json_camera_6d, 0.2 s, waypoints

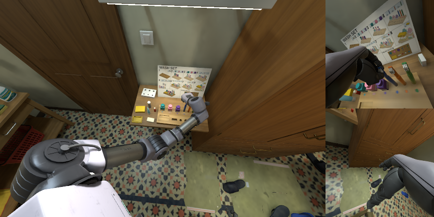R 310 581 556, 0 50 87, 71 -61 35, 96, tips 15 -12 123, 26 105 124, 5 106 125, -16 106 122, -40 102 103. L 188 -45 815, 2 39 92, 20 90 -39, 0, tips 14 -39 123, 22 -60 126, 5 -48 123, -12 -43 56, -28 -40 51. Base. Head 45 60. Camera 856, 0 -50 -86
{"right": {"position": [0.310, 0.581, 0.556], "rotation": [-0.704, -0.615, 0.355, 0.711, -0.609, 0.353], "gripper": 0.096, "thumb": [0.015, -0.012, 0.123], "index": [0.026, 0.105, 0.124], "middle": [0.005, 0.106, 0.125], "ring": [-0.016, 0.106, 0.122], "little": [-0.040, 0.102, 0.103]}, "left": {"position": [0.188, -0.045, 0.815], "rotation": [0.980, -0.190, 0.054, 0.196, 0.901, -0.386], "gripper": 0.000, "thumb": [0.014, -0.039, 0.123], "index": [0.022, -0.060, 0.126], "middle": [0.005, -0.048, 0.123], "ring": [-0.012, -0.043, 0.056], "little": [-0.028, -0.040, 0.051]}, "base": [0.000, 0.000, 0.000], "head": [0.790, 1.045]}

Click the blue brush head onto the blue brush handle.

{"right": {"position": [0.309, 0.583, 0.555], "rotation": [-0.704, -0.615, 0.356, 0.711, -0.608, 0.354], "gripper": 0.096, "thumb": [0.015, -0.012, 0.123], "index": [0.026, 0.105, 0.124], "middle": [0.005, 0.106, 0.125], "ring": [-0.016, 0.106, 0.122], "little": [-0.040, 0.102, 0.103]}, "left": {"position": [0.186, -0.032, 0.827], "rotation": [0.980, -0.186, 0.063, 0.196, 0.897, -0.397], "gripper": 0.000, "thumb": [0.018, -0.066, 0.110], "index": [0.020, -0.038, 0.117], "middle": [0.005, -0.037, 0.116], "ring": [-0.012, -0.043, 0.056], "little": [-0.027, -0.040, 0.051]}, "base": [0.000, 0.000, 0.000], "head": [0.790, 1.045]}
